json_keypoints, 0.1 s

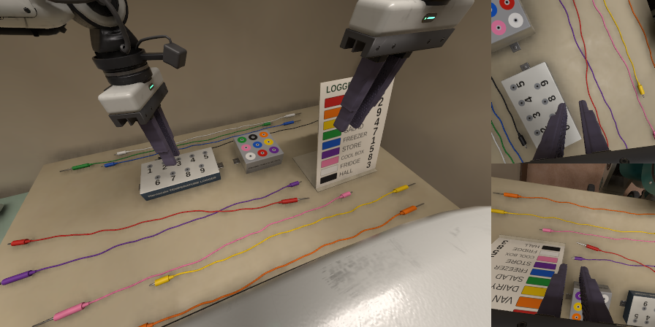R 326 -296 1115, 0 0 -100, 0 100 0, 21. L 448 47 1022, -11 -3 -99, -96 27 9, 21. Base. Camera 143 -26 1303, 61 -22 -76, -34 -94 0
{"right": {"points": [326.3, -296.2, 1235.4, 326.4, -316.9, 1115.4, 326.5, -275.6, 1115.4]}, "left": {"points": [460.6, 50.5, 1141.1, 428.1, 52.0, 1023.8, 467.5, 41.0, 1019.9]}, "base": [0.0, 0.0, 0.000]}

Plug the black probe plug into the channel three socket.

{"right": {"points": [326.3, -296.3, 1235.2, 326.3, -316.9, 1115.2, 326.4, -275.6, 1115.2]}, "left": {"points": [470.4, 56.1, 1144.7, 445.5, 66.4, 1026.0, 485.3, 56.3, 1023.9]}, "base": [-0.1, 0.0, 0.000]}
